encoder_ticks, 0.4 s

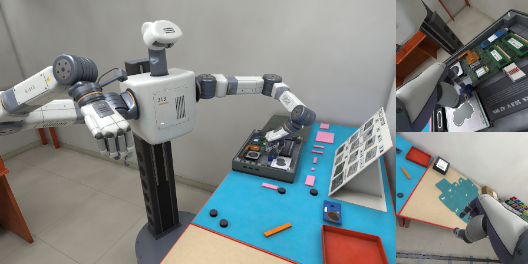R joints 148 77 -116 116 97 -79 29, 459 -340 337, 0 0 -100, 98 18 0, 15, tips 15 25 125, 15 68 125, 6 43 74, -10 41 66, -22 39 60. L joints 77 70 -87 101 116 -101 -119, 382 352 59, 0 0 -100, 88 47 0, 7, tips 15 -31 125, 15 -61 126, 7 -45 63, -10 -42 56, -22 -42 51. Torso joints 632. Base. Camera 991 -495 628, -74 53 -41, 60 80 -5
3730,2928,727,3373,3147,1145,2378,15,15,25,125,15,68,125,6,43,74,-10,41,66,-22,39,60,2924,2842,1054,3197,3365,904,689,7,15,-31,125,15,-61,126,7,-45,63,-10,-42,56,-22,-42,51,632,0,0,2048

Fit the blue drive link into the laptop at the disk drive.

3729,2925,726,3371,3148,1145,2378,15,15,26,125,15,68,125,6,43,75,-10,41,66,-21,39,60,2916,2839,1051,3191,3360,911,682,0,16,-45,121,17,-48,122,7,-45,63,-10,-42,57,-22,-42,51,631,0,0,2048
